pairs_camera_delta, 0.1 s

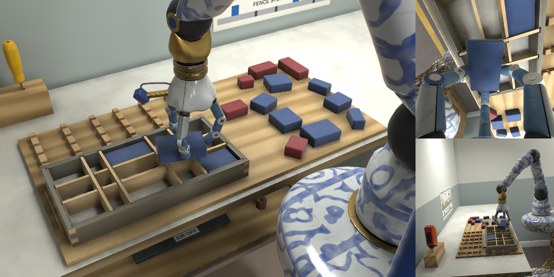R -31 4 857, -1 79 61, 28 -58 76, 55, tips 0 -38 146, 33 19 146, -26 16 145. Base. Camera 1427, 0 -80 -60

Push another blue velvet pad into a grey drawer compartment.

position x=-38 y=+22 z=-24 rotation rx=-0.5 ry=-9.5 rz=-6.9 grip=-15 thumb thumb_x=+0 thumb_y=+13 thumb_z=-3 index index_x=-13 index_y=-13 index_z=-4 middle middle_x=+6 middle_y=-5 middle_z=-2
